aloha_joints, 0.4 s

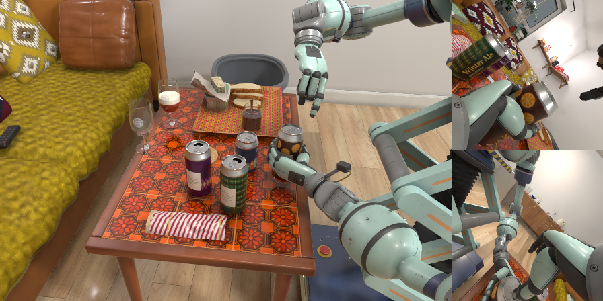R joints 44 51 -48 126 95 -63 -44, 394 -86 250, 12 26 -96, -17 96 23, 54, tips 15 0 124, 15 94 125, 6 44 74, -10 40 66. L joints 21 25 -72 95 78 20 42, 422 -116 116, 4 -100 4, -100 -4 1, 33, tips 15 -22 124, 21 -74 124, 5 -64 125, -13 -72 121. Torso joints 175. Camera 508 632 641, 8 -80 -60, -99 -11 1
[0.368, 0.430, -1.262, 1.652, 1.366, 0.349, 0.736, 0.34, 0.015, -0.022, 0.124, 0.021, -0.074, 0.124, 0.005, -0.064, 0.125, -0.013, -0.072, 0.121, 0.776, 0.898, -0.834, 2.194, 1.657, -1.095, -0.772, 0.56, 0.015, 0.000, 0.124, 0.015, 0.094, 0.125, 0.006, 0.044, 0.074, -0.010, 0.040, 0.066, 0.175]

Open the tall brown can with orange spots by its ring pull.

[0.316, 0.489, -1.228, 1.706, 1.440, 0.431, 0.672, 0.18, 0.015, -0.035, 0.122, 0.021, -0.071, 0.124, 0.004, -0.060, 0.123, -0.012, -0.070, 0.121, 0.794, 0.864, -0.874, 2.264, 1.416, -1.049, -0.410, 0.61, 0.015, -0.003, 0.124, 0.015, 0.097, 0.125, 0.006, 0.044, 0.074, -0.010, 0.040, 0.067, 0.175]
